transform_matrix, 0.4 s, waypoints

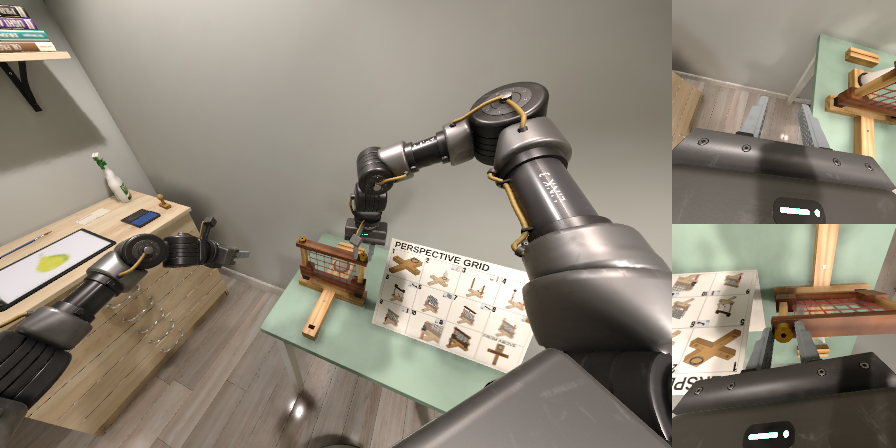R 527 -289 1019, 0 0 -100, 56 83 1, 31. L 732 62 979, 51 -51 -70, -71 -71 0, 43. Base. Head -23 39. Camera 129 -33 1521, 71 -30 -63, -39 -92 0
right matrix: -0.827 0.562 0.002 0.527 0.562 0.827 0.005 -0.289 0.001 0.005 -1.000 1.019; gripper: 0.031
left matrix: 0.495 -0.707 0.505 0.732 -0.492 -0.707 -0.508 0.062 0.716 0.002 -0.698 0.979; gripper: 0.043
base: 0.000 0.000 0.000
head: -0.398 0.683

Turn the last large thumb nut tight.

right matrix: -0.831 0.556 0.001 0.528 0.556 0.831 0.005 -0.290 0.002 0.005 -1.000 1.019; gripper: 0.000
left matrix: 0.495 -0.707 0.505 0.732 -0.492 -0.707 -0.508 0.061 0.716 0.002 -0.698 0.978
